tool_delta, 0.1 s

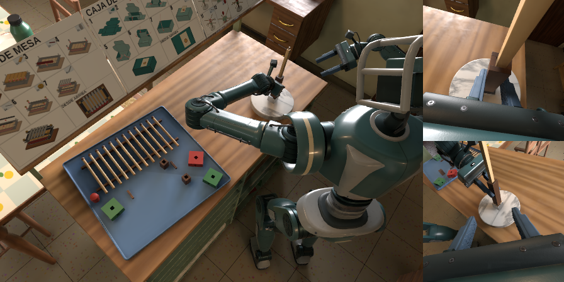R 488 867 924, -82 57 -7, -8 0 100, 67. L 325 971 914, 51 64 57, 75 0 -67, 25. Base. Camera 1916, 4 84 54, 100 -4 0

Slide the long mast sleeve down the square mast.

R500500500 L500499500500500500512 B500500500
